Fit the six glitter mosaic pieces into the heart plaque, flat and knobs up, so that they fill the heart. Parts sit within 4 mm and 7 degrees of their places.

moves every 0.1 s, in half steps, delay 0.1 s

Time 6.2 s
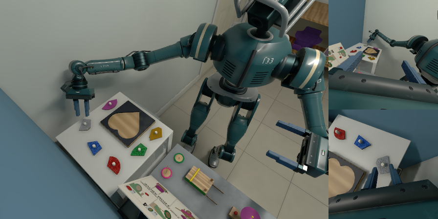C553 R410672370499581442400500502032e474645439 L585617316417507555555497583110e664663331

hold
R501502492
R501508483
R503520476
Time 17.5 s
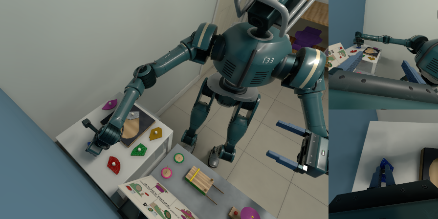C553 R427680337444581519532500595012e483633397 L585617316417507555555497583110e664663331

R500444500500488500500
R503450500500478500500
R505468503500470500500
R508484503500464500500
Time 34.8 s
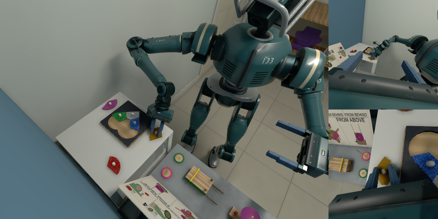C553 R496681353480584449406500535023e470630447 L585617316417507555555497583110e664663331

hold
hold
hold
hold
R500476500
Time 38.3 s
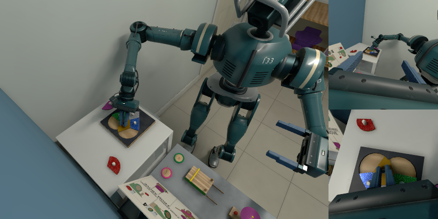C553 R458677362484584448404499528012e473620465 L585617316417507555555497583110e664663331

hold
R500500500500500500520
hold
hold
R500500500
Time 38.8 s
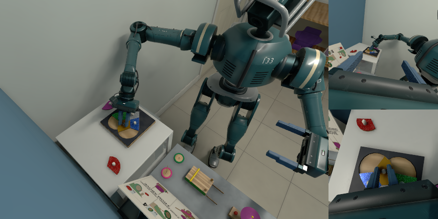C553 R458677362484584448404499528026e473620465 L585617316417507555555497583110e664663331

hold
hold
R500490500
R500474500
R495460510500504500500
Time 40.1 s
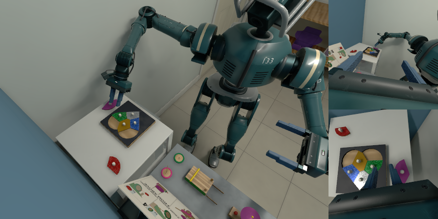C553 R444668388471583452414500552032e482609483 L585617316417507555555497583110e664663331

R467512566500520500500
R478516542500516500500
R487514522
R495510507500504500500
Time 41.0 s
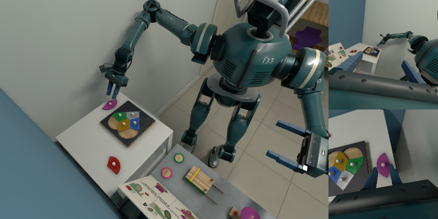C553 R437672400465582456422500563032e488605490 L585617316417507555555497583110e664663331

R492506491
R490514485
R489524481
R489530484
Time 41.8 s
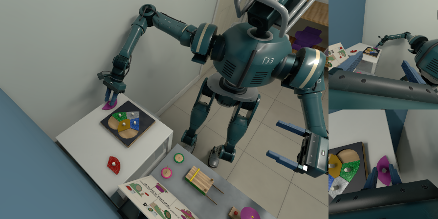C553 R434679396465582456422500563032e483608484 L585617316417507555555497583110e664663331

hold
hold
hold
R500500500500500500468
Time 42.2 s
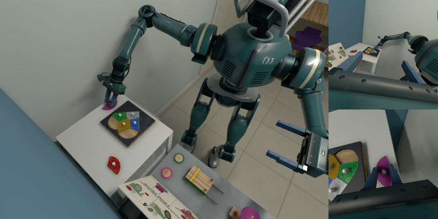C553 R434681395465582456422500563032e483609484 L585617316417507555555497583110e664663331

hold
hold
hold
hold
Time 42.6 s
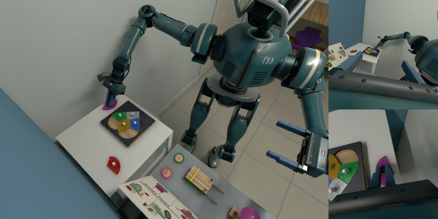C553 R434681395465582456422500563012e483609484 L585617316417507555555497583110e664663331

hold
hold
hold
R500476500
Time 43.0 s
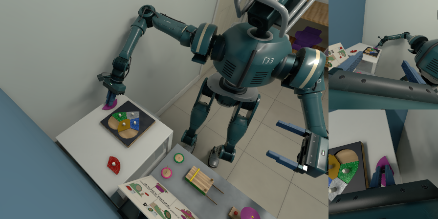C553 R434681395465582456422500563011e483608484 L585617316417507555555497583110e664663331

R502452499500502500500
R505442490500510500500
R513450478500516500500
R524468464500522500500
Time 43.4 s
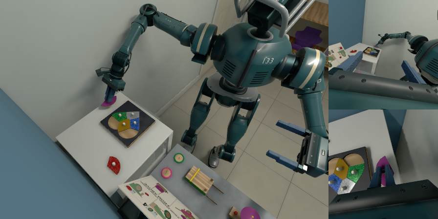C553 R434673395463582457424500565012e484608485 L585617316417507555555497583110e664663331

R531484450501528502500
R540496436501530502500
R548500424500530500500
R555500416500530500500
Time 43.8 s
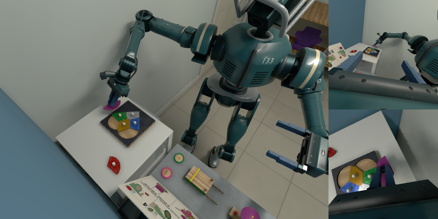C553 R442668383455582466439500579012e479612478 L585617316417507555555497583110e664663331

R555500413500530500500
R555502416500528500500
R553502420500528500500e479542381
R550504426498530501500e489534383
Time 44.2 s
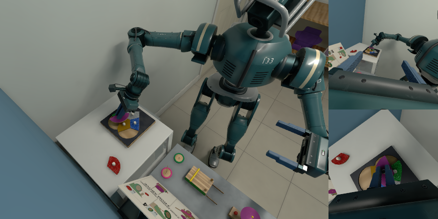C553 R453668366449583476457500590012e471623457 L585617316417507555555497583110e664663331

R542508435500530503500e497528395
R532518454501526502500
R522522468500522500500
R511522482499514498500
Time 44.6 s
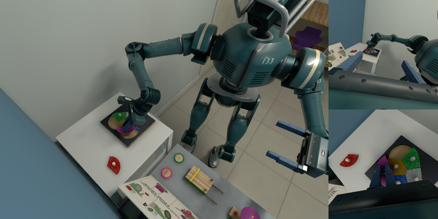C553 R462671353444582487476500597012e470629435 L585617315417507555555497583110e664663331

R505518493500508500500
R500512500
hold
hold
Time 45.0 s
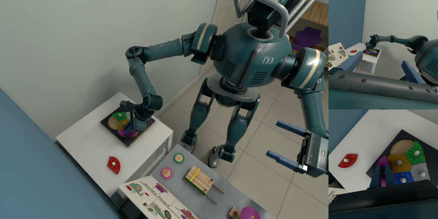C553 R463674352444582490482500598012e471632430 L585617316417507555555497583110e664663331

hold
R500502500
R500506500500502500500
R500508500
hold
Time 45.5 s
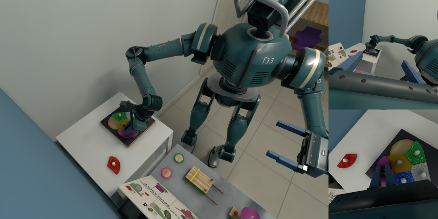C553 R463675352444582490483500598012e471632430 L585617316417507555555497583110e664663331

R500506500
R500506500
R500508500
R502506499
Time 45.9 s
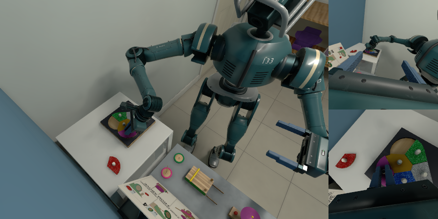C553 R463676352444582490483500598012e471632430 L585617316417507555555497583110e664663331

R501506502
R500506500
hold
R500504500
hold
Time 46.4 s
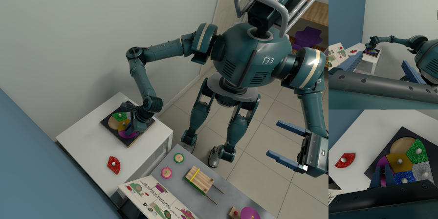C553 R463677352444582490483500598012e471633430 L585617316417507555555497583110e664663331

hold
R500500500
hold
hold
hold
R500500500500500500520
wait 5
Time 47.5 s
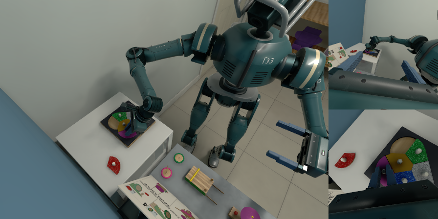C553 R463677352444582490483500598020e471633430 L585617316417507555555497583110e664663331

hold
hold
R500494500
R500480500
R498466491502504499500
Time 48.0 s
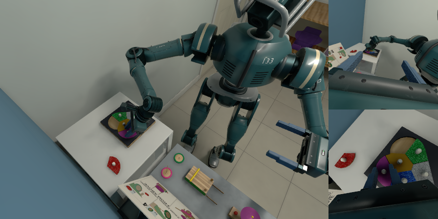C553 R463676352444582490483500598032e471633430 L585617316417507555555497583110e664663331

R495460473502510496500
R491466447500514494500
R488480418501518492500
R486494401501520492500
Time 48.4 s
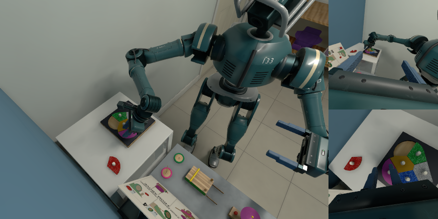C553 R462669346445584494489500599032e472631422 L585617316417507555555497583110e664663331

R486502388499522490500
R485508394498522491500
R488514413499520493500
R492516438499516496500
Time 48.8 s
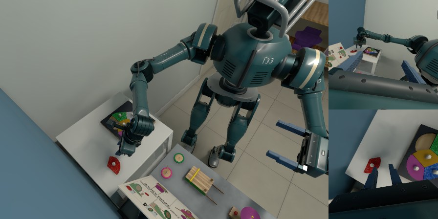C553 R459669325452588502504499600032e482630399 L585617315417507555555497583110e664663331

R495516467497510497500
R497512487
hold
hold
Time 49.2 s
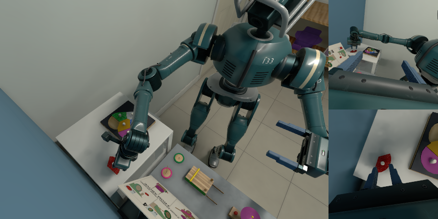C553 R458672317455589506512500599032e489629389 L585617315417507555555497583110e664663331

hold
R491504502
R483510502
R479520503
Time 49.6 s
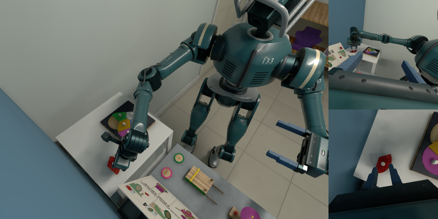C553 R457673317455589505512500599032e489630389 L585617316417507555555497583110e664663331

R477528501
R480530501
R486528502
R493522501
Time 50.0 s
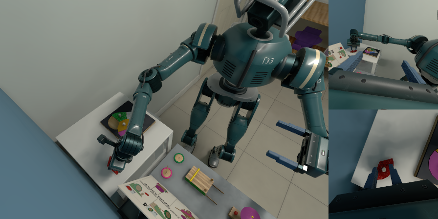C553 R452678317455589506512500599032e490631388 L585617316417507555555497583110e664663331

R496516501
hold
hold
hold
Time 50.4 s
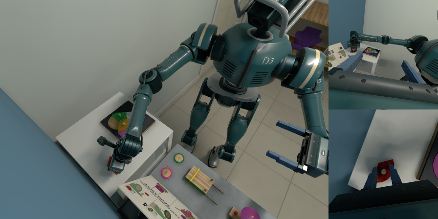C553 R452681317455589505512500599032e490632389 L585617316417507555555497583110e664663331

R500500500500500500468
hold
hold
hold
hold
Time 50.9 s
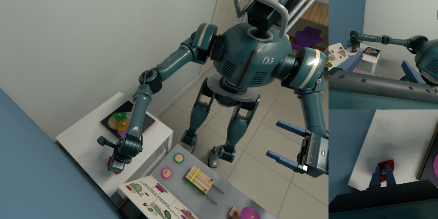C553 R452681317454589505512500599012e490632389 L585617316417507555555497583110e664663331

hold
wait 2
R500476500
R500452500500498500500
R500440500500490500500
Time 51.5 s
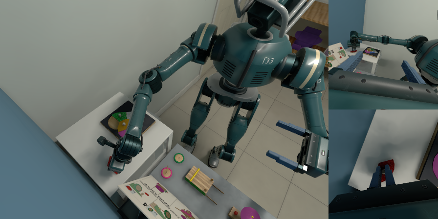C553 R452681317455589505512500599012e490632389 L585617316417507555555497583110e664663331

R500450500500480500500
R498466501500470500500
R498484504500464500500
R498496507500460500500
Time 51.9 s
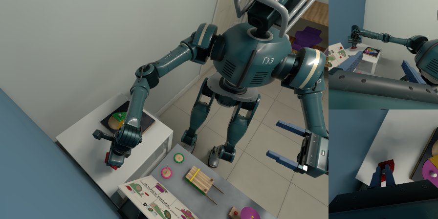C553 R452669317454589499499500600012e486628392 L585617315417507555555497583110e664663331

R498500507500460500500
R498500510500460500500
R499500511500462497500
R497500515500462497500
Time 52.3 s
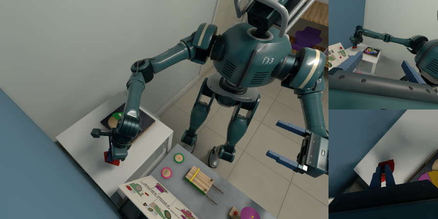C553 R451668319456589486470500595012e480629401 L585617315417507555555497583110e664663331

R497500515500460500500
R497500518500460500500
R498500520500462500500
R498500523499460498500
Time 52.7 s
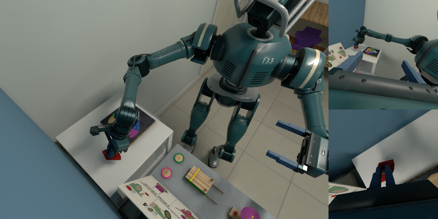C553 R451668322461589475445500583012e475629411 L585617316417507555555497583110e664663331

R497500524499460498500
R497500527500460500500
R498500528500462500500
R496500530502462499500
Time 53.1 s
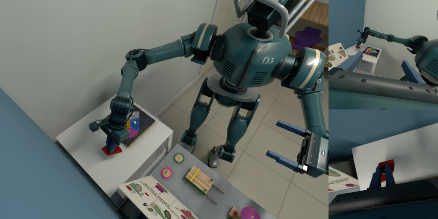C553 R450668327470589464423500564012e472630422 L585617316417507555555497583110e664663331

R496500532502460499500
R498500531500460500500
R496498532500462500500
R495500531499462498500
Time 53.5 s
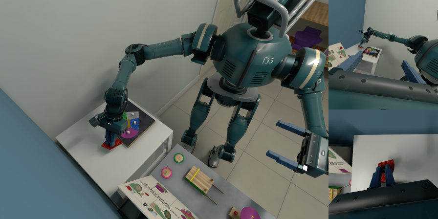C553 R450668333481589458408500540012e470629431 L585617316417507555555497583110e664663331

R496500532499460498500
R498500531500460500500
R498500531500460500500
R498500531502460499500
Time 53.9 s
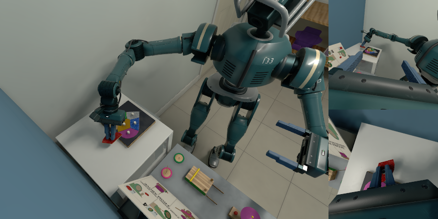C553 R449668340494589454401500512012e469628439 L585617316417507555555497583110e664663331

R496500532502460499500
R497500534500462500500
R497500534500462500500
R496500532500460500500
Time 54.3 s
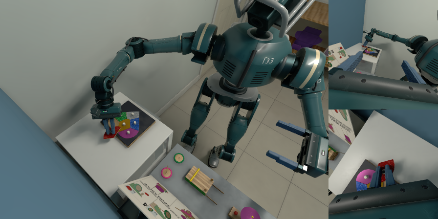C553 R448668347507589455401500484012e469627443 L585617315417507555555497583110e664663331

R498500531500460500500
R498500531500460500500
R496500530500460500500
R497500527502460499500
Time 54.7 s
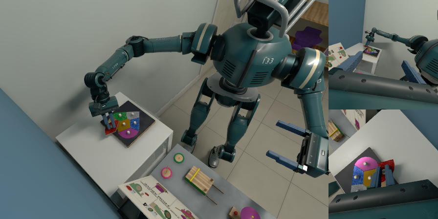C553 R448668353518589458408500460012e469627444 L585617315417507555555497583110e664663331

R498500525502460499500
R500498524500462500500
R498500523500462500500
R498500520500460500500
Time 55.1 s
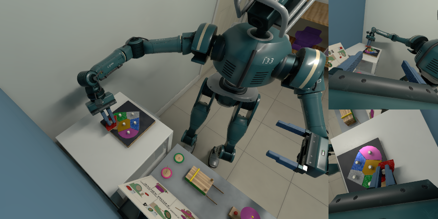C553 R447668359531589466426500433012e469627442 L585617315417507555555497583110e664663331

R500500518500460500500
R500500518500460500500
R500502516500460500500
R499506511500462500500
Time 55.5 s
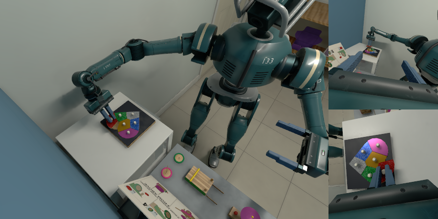C553 R447668363539589476448500415012e469628437 L585617316417507555555497583110e664663331

R501508510500462500500
R499514508500466500500
R499522508501470502500
R501522504501480502500
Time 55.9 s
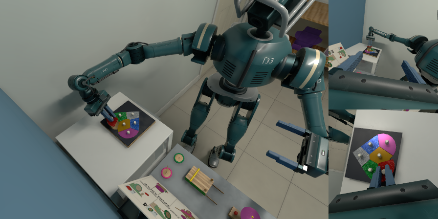C553 R447670365544589487473500404012e470628431 L585617316417507555555497583110e664663331

R498518501500490500500
R500512500
hold
hold
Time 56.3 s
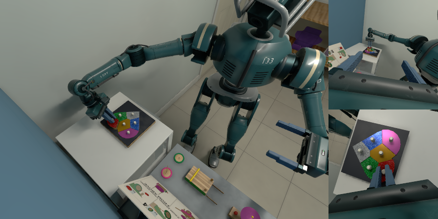C553 R447674366545589492482500402012e470629428 L585617316417507555555497583110e664663331

hold
R497504503
R495508507
R497508505
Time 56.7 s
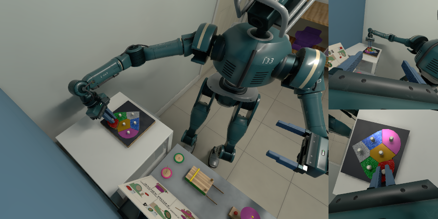C553 R447674366545589492482500402012e470629429 L585617316417507555555497583110e664663331

R500506503
R500506500
R500506500
R500506500
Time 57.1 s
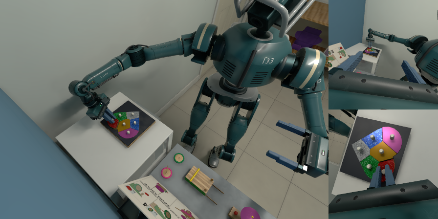C553 R446676367545589491482500402012e470630429 L585617316417507555555497583110e664663331

R500506500
R500506500
R500508500
hold
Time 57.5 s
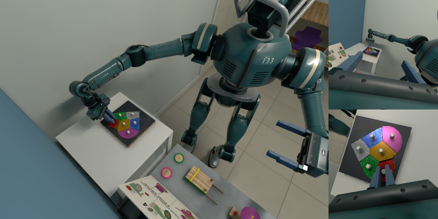C553 R446677367545589491482499402012e470630429 L585617316417507555555497583110e664663331

hold
hold
R500504500
R500502500500500500520
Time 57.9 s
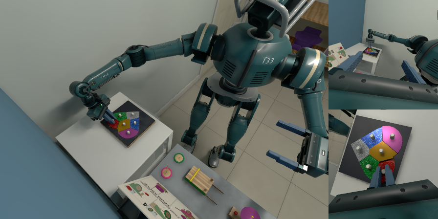C553 R446677367545589491482500402012e470630429 L585617316417507555555497583110e664663331

hold
hold
R500498500
hold
